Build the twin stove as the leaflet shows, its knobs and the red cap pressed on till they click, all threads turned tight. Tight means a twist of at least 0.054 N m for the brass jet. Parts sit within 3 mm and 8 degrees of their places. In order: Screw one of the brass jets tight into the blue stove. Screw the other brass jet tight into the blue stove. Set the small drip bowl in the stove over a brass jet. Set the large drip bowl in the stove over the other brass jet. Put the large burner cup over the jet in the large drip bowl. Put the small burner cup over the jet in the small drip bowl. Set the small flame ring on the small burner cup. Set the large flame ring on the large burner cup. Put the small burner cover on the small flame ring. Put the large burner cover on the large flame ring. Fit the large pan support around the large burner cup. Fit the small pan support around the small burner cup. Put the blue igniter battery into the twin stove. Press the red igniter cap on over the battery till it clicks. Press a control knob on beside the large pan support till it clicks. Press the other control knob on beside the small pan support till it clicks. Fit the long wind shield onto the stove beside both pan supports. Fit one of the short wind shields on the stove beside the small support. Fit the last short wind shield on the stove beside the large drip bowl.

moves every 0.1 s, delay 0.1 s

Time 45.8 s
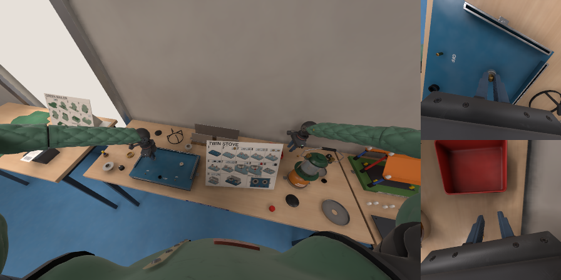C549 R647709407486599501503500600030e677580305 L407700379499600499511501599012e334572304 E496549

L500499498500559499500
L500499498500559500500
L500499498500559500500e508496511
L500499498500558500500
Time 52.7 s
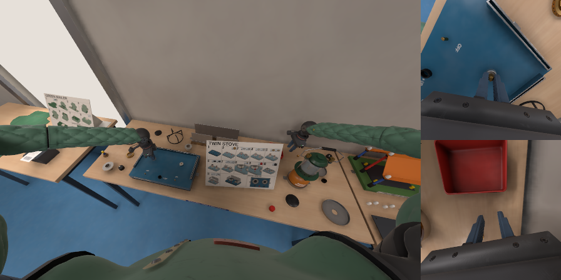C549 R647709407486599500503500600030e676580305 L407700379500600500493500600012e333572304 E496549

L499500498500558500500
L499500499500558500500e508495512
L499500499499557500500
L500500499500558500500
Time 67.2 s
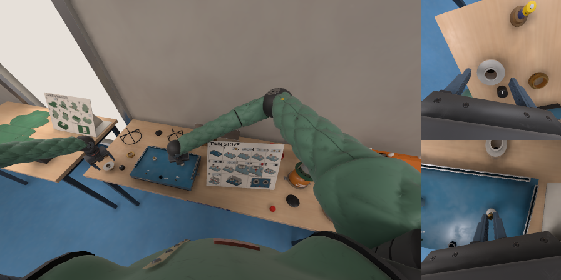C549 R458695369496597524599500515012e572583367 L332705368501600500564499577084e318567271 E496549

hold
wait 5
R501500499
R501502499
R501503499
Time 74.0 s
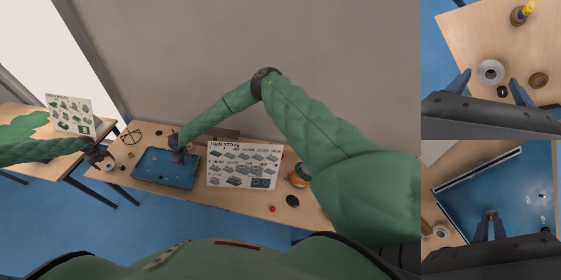C549 R457700369500600500464500407013e556565370 L333706368501600500564499577084e318567271 E496549

R501499499500516500496
R501499499500532501500
R501499499500546501500e513528498
R501499499500554500500
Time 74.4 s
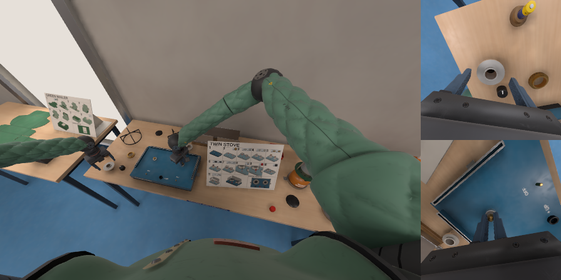C549 R457700369500600501431500428012e559568370 L333705369501600500564499577084e318567271 E496549

R501499499500558501500
R501499499500559501500
R501499499500559501500
R501499499500559500500
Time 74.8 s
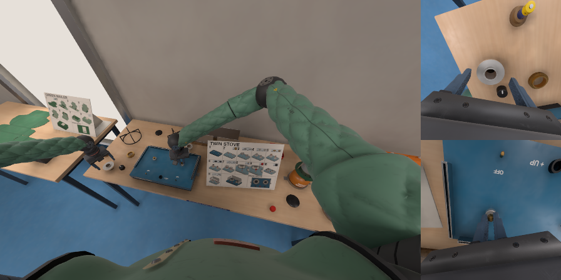C549 R457699369500600501400500503012e564574369 L332704368501600500564499577084e318567271 E496549

R501499499500559500500
R501499499500558501500
R501499499500558501500e503518496
R501499499500558501500
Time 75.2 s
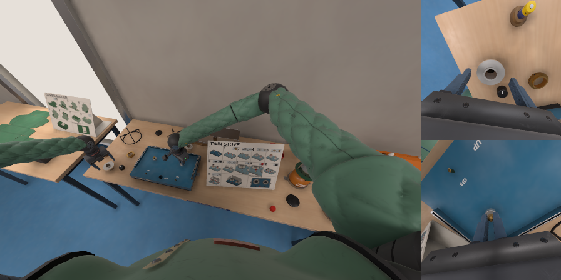C549 R457700369500600500435500576012e567581368 L333705368501600500564499577084e318567271 E496549

R501499499500559501500
R501499499500559501500
R501499499500559500500e502520495
R501499499500558500500
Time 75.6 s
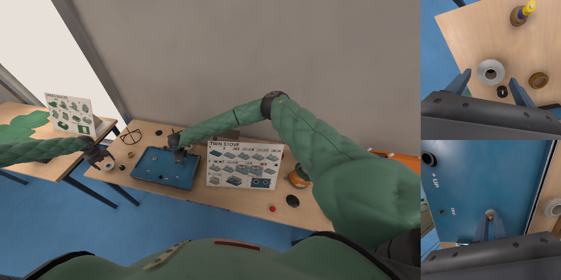C549 R457700369500600500513500599012e571588366 L332705368501600500564499577084e318567271 E496549

R500499499500558501500
R500499499500558501500e502520494
R501499499500558500500
R501499499500558500500
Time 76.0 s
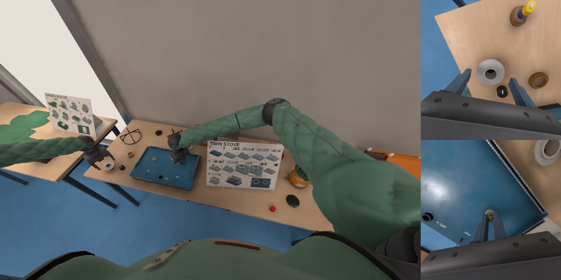C549 R457700369500600500575500566012e573593365 L332705368501600500564499577084e318567271 E496549

R501499499500558500500
R501499499500557501500e501522492
R501499499500552501500
R501499499500542500500
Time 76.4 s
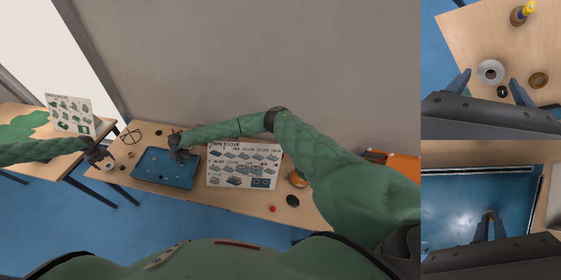C549 R457700369500600500599500490012e577601362 L332705368501600500564499577084e318567271 E496549

R501499499500525500500
R501499499500510500500
hold
hold
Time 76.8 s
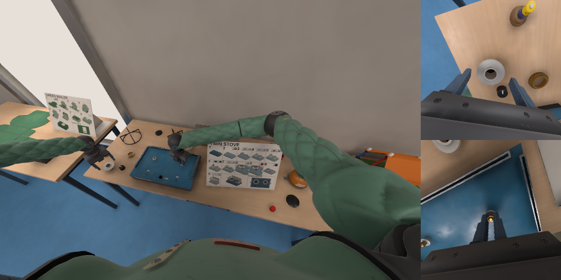C549 R457700369500600500592500460012e578605360 L332705369501600500564499577084e318567271 E496549

R501499499500500500510
R501499499500500500509
hold
hold
R501498499500497500500
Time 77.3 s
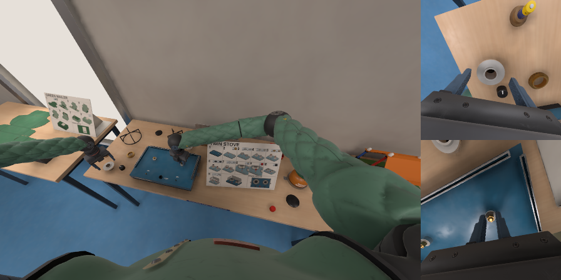C549 R457700369500600500592500460021e578605360 L332705369501600500564499577084e318567271 E496549

R501498499500484500500
R501498499500469500500
R500498499500455500500e488484507
R500499499500448500500
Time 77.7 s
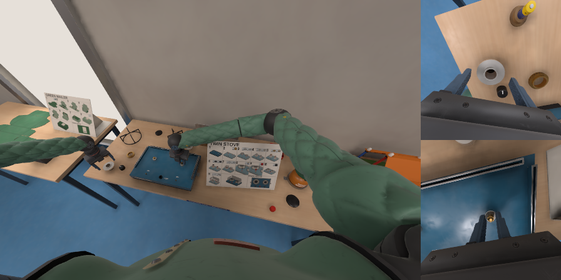C549 R457700369500600500599500488021e577603361 L332705368501600500564499577084e318567271 E496549

R501498500500444500500
R502499499500444500500e487483507
R502498499500444500500
R501498499500444500500
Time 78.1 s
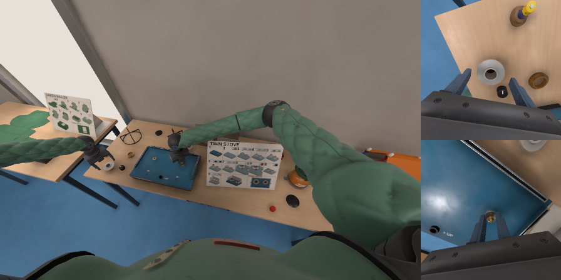C549 R457700369500600500572500570021e573593365 L332705368501600500564499577084e318567271 E496549

R500498499500443501500
R501498499500443501500
R501498499500443500500e486486504
R501498499501444500500
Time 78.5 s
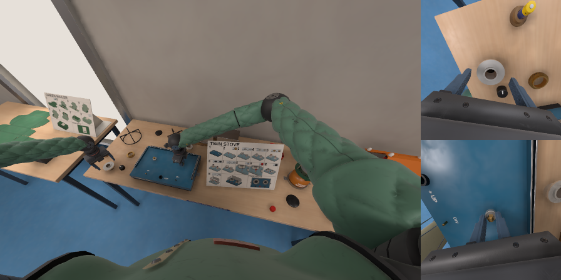C549 R457700369500600500498500600021e570586367 L332705368501600500564499577084e318567271 E496549

R501498499500444500500
R501499499500445500500
R501498499500444500500e485489503
R501499499500444500500
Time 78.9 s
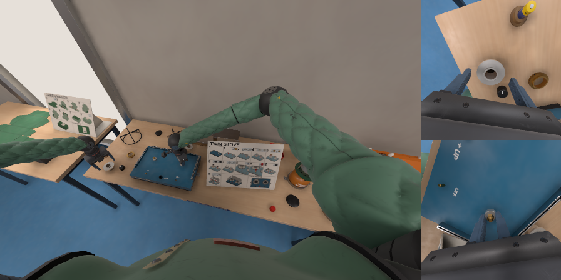C549 R457700369500600500428500569021e567580368 L332705368501600500564499577084e318567271 E496549

R501498499501442500500
R501498499500444500500
R501498499500444500500
R501499499500445500500e485492501
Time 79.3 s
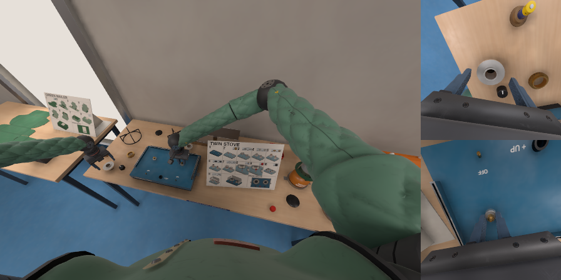C549 R457700369499600500400499494021e564575369 L333705368501600500564499577084e318567271 E496549

R501499498501451500500
R501498499501459500500
R502498499500476500500
hold
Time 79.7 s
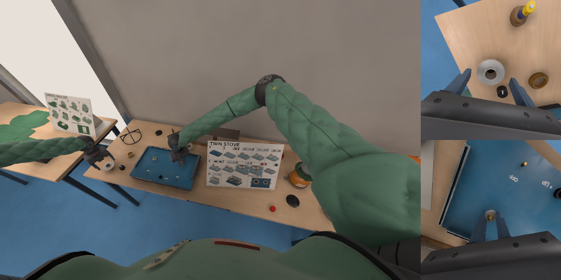C549 R457700369499600500419500441021e562571369 L333705368501600500564499577084e318567271 E496549

R501499499
hold
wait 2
R501498499500500500487
hold
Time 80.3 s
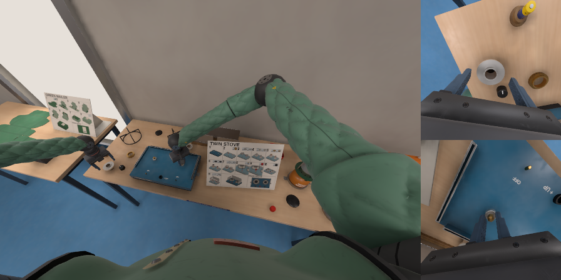C549 R457700369499600500420500441021e561571369 L333705368501600500564499577084e318567271 E496549

hold
R501499499
R501499499500508500500
R501499499500523500500
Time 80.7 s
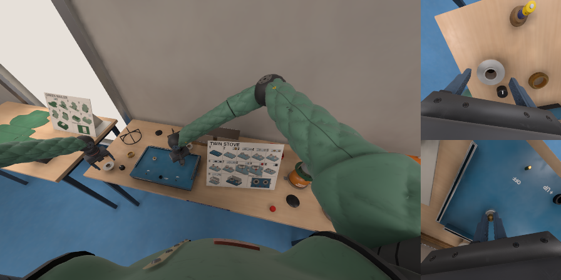C549 R457700369499600500419500441012e562571369 L333705368501600500564499577084e318567271 E496549

R501499499500538500500
R501499499500548500500
R501499499500554500500
R501499499500556500500
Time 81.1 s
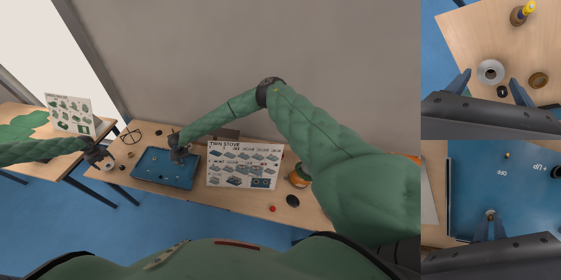C549 R457700369500600500400500493012e564575369 L333705368501600500564499577084e318567271 E496549

R501499499500557500500e501516497
R501499499500556500500
R501499499500555501500
R501499499500556501500
